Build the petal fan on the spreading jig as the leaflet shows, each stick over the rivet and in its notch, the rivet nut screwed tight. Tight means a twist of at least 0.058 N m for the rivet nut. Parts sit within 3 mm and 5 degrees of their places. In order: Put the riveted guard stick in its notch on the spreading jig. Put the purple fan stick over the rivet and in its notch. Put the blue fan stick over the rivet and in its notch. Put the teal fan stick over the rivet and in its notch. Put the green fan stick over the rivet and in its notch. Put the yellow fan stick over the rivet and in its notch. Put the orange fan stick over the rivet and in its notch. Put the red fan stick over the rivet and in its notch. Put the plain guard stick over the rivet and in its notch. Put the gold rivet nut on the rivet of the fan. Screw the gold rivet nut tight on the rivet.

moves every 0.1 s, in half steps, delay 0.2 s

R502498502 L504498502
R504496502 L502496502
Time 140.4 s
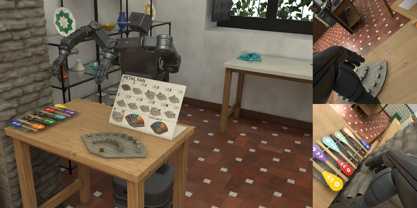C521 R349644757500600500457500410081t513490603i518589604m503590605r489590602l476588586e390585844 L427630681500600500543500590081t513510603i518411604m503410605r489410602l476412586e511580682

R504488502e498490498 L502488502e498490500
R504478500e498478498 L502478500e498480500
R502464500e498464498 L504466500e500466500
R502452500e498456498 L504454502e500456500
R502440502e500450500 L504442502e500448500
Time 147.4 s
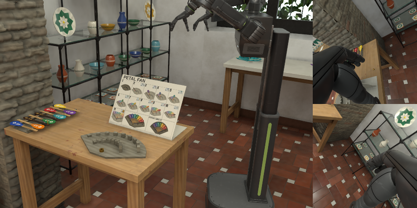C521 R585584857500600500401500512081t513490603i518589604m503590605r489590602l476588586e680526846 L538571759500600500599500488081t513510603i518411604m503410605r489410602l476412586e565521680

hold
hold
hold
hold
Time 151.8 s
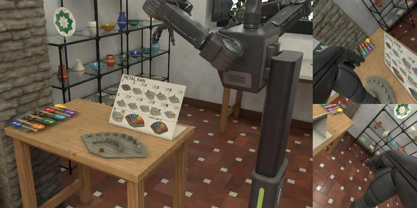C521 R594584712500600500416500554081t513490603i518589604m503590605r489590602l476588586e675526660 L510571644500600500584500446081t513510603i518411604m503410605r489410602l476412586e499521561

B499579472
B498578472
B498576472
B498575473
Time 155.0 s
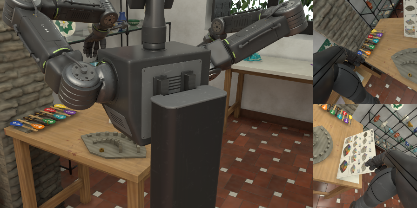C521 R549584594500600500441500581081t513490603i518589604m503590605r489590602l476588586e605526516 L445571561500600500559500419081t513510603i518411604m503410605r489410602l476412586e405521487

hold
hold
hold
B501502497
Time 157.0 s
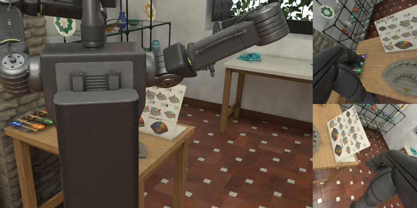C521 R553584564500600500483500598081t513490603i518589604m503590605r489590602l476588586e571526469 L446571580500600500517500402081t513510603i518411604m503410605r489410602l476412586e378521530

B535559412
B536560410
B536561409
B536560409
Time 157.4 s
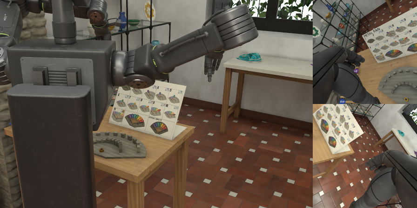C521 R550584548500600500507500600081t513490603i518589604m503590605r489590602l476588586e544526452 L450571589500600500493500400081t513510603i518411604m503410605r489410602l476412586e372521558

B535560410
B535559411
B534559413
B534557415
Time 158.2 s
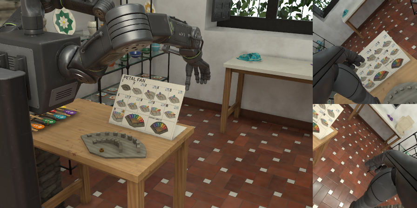C521 R532584520500600500554500584081t513490603i518589604m503590605r489590602l476588586e481526439 L464571605500600500446500416081t513510603i518411604m503410605r489410602l476412586e381521615

B525544433
B523541438
B521538444
B519535450
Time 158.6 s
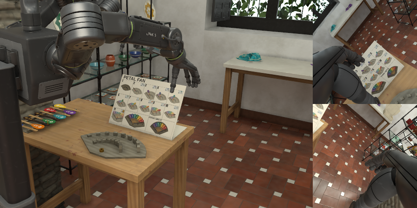C521 R521584513500600500570500571081t513490603i518589604m503590605r489590602l476588586e454526443 L472571609500600500430500429081t513510603i518411604m503410605r489410602l476412586e393521636

B516530456
B513526462
B511521469
B509516476
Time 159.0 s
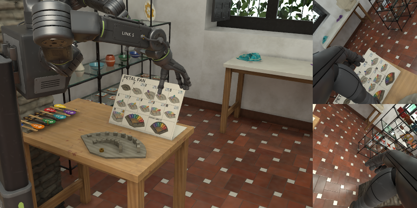C521 R513584508500600500580500560081t513490603i518589604m503590605r489590602l476588586e436526449 L478571611500600500420500440081t513510603i518411604m503410605r489410602l476412586e404521649

B506511483
B503507490
hold
hold
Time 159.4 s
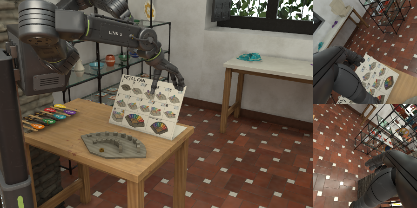C521 R508584506500600500584500554081t513490603i518589604m503590605r489590602l476588586e427526453 L482571611500600500416500446081t513510603i518411604m503410605r489410602l476412586e410521655

hold
hold
hold
hold
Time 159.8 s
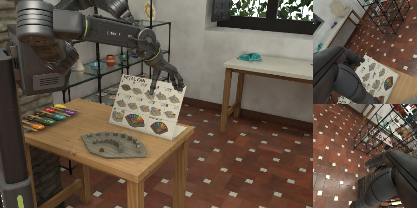C521 R508584506500600500585500553081t513490603i518589604m503590605r489590602l476588586e427526454 L482571611500600500415500447081t513510603i518411604m503410605r489410602l476412586e410521655

hold
hold
hold
hold
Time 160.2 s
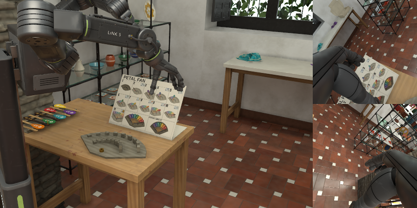C521 R508584506500600500585500553081t513490603i518589604m503590605r489590602l476588586e427526454 L482571611500600500415500447081t513510603i518411604m503410605r489410602l476412586e410521655

Lr500504501
Li501500500m501500500r500524499l501513505
Li502500500r501550481l504539502
Lm502500500r502549459l506552481
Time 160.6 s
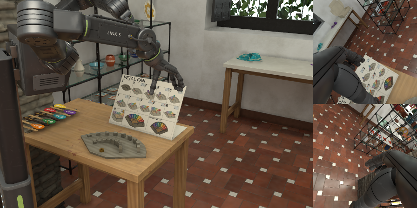C521 R508584506500600500585500553081t513490603i518589604m503590605r489590602l476588586e427526454 L482571611500600500415500447081t513510603i518411604m503410605r489413603l476413586e410521655

Lr502527457l505538461
Lr501506474l502515465
Ll500501484
Lr500500498l500500497
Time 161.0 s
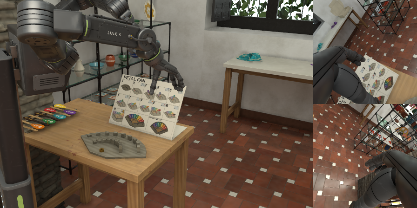C521 R508584506500600500585500553081t513490603i518589604m503590605r489590602l476588586e427526454 L482571611500600500415500447081t513510603i520411604m505411605r491467561l482468561e410521655

L494502506500502500500t500496501i500507501m500504500r500500499l500499497
L487508517500510500500t500490501i500513501m500510500r500500499e483494513
L478518529500520500500t500489501i500514500m500512500e468502532
L467528548500530500500t500487500i500511500m500512500
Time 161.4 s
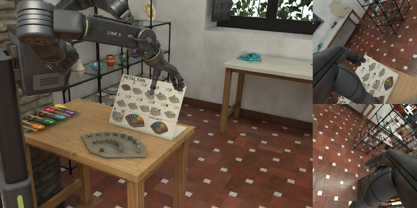C521 R508584506500600500585500553081t513490603i518589604m503590605r489590602l476588586e427526454 L482571611500600500415500447081t513508604i520416605m505413605r491466556l482467551e410521655

L458540563500540500500t500488500i500512500m500512500
L449548575498550500500t500488500i500512500m500512500
L443554580498554500500t500488500i500512500m500512500
L441556580498554500500t500489500m500512500
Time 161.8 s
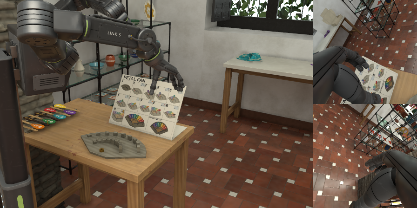C521 R508584506500600500585500553081t513490603i518589604m503590605r489590602l476588586e427526454 L478576619500600500408500462049t513492605i520433605m505429605r491466556l482467550e404523663

L442554574500552500500t500490500i500505500m500505500
L444552568500548500500t500497500i500504500m500505500
L448548561500546500500t500496500m500504500e414554543
L449546557498544500500t500495499i500503499m500504499r500500499e418550535
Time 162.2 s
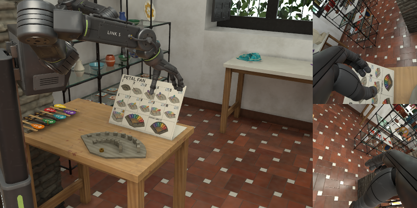C521 R508584506500600500585500553081t513490603i518589604m503590605r489590602l476588586e427526454 L469585631500600500400500491025t513479605i520443605m505441605r491466556l482467550e389533677

L451544555498542500500t500499500i500501500m500501500r500500499
L451542551500538500500t500499500r501500500
L451542549500536500500i500499500r500500501
L453540545500536500500
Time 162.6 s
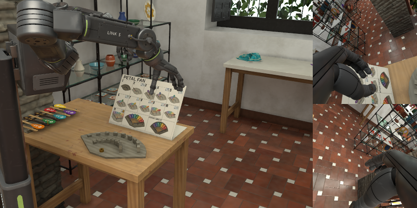C521 R508584506500600500585500553081t513490603i518589604m503590605r489590602l476588586e427526454 L462592640500600499401500515019t513477604i520446605m505444605r492466555l482467550e376542684

L453538543500536500500m500501500
L453538543500534500500
L452540541500534500500
L452540541500534500500
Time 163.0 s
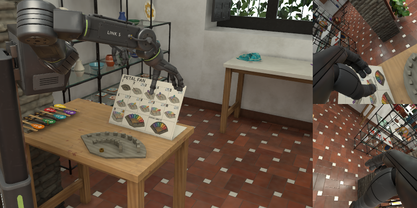C521 R508584506500600500585500553081t513490603i518589604m503590605r489590602l476588586e427526454 L454599648500600499406500534019t513476605i520445605m505445605r492466556l482467550e366549686

L452540539500534500500
L450540539500534500500
L448540537500534500500
L446542537500534500500
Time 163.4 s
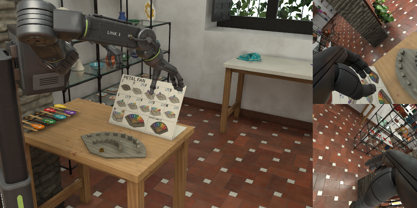C521 R508584506500600500585500553081t513490603i518589604m503590605r489590602l476588586e427526454 L447605654500600499414500551019t513476605i520445605m505445605r492466556l482467550e358555687

L444544537500536500500
L442546538498536500500
L438548538500538500500
L434550538500538500500
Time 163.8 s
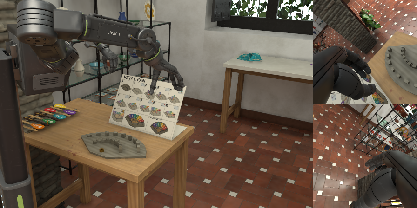C521 R508584506500600500585500553081t513490603i518589604m503590605r489590602l476588586e427526454 L439612660500600499425501566019t513476605i520445605m505445605r492466556l482467550e351559686

L430552538500540500500
L426554537500542502500
L422558537500542502500
L416562537500544500500
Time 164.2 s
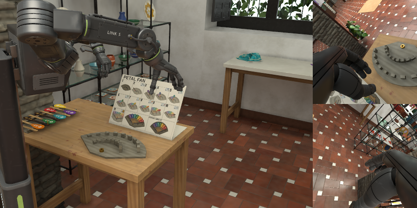C521 R508584506500600500585500553081t513490603i518589604m503590605r489590602l476588586e427526454 L429620667500600498441501581019t513476605i520445605m505445605r492466556l482467550e346562685

L410566536500546500500
L402570534498548500500
L396574532498550500500
L388578531500550500500
